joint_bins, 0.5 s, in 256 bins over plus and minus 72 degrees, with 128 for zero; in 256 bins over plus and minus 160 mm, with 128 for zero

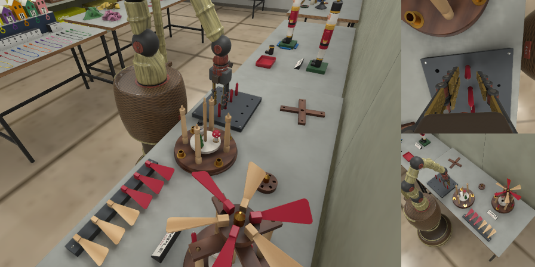R joints -3 -5 41 115 0 30 97, 416 22 83, 0 0 -100, -100 8 0, 39. Torso joints 194. Base. Camera 814 -846 726, -38 65 -66, 87 48 -3

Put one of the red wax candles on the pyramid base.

128 131 131 127 128 123 128 75 128 128 128 128
